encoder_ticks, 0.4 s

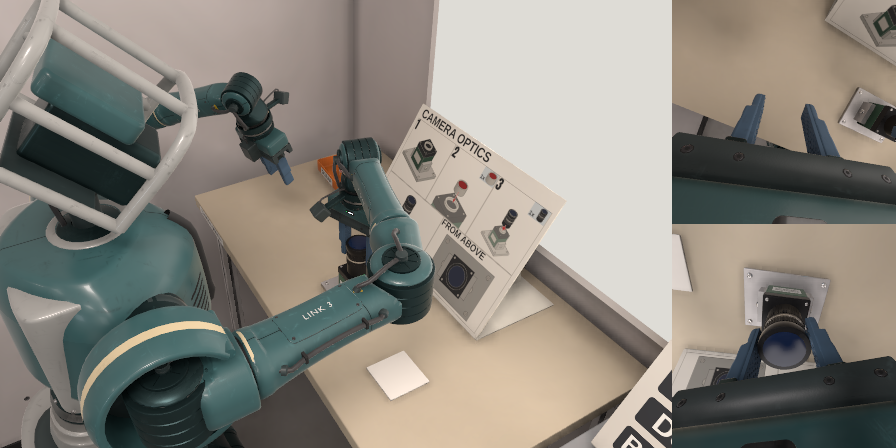R joints 92 -1 -88 73 -89 92 -127, 463 76 120, 0 0 -100, -35 94 0, 49. L joints 69 70 -51 126 -102 101 63, 413 314 182, 32 7 -95, 23 -97 1, 44. Torso joints 381. Base. Camera 17 -680 854, 37 70 -60, 88 -48 -2
3090,2042,1046,2879,1034,3098,603,49,2834,2848,1471,3476,890,3202,2760,44,381,0,0,2048

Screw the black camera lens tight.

3092,2044,1043,2879,1036,3093,1199,38,2834,2847,1470,3476,890,3202,2760,44,381,0,0,2048
